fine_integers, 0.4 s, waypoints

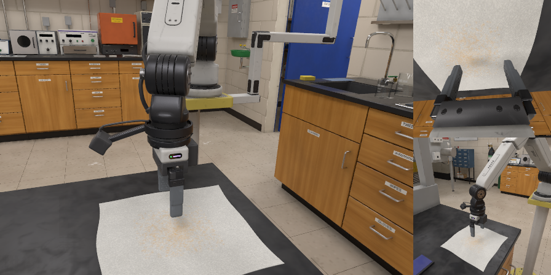R 542 -216 948, 0 0 -100, -100 3 0, 68. Camera 937 -325 1194, -87 37 -34, 38 92 4
54202,-21633,94816,21932,-22488,17,6800

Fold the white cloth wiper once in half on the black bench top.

54132,-21562,93841,21946,-22463,5,6800
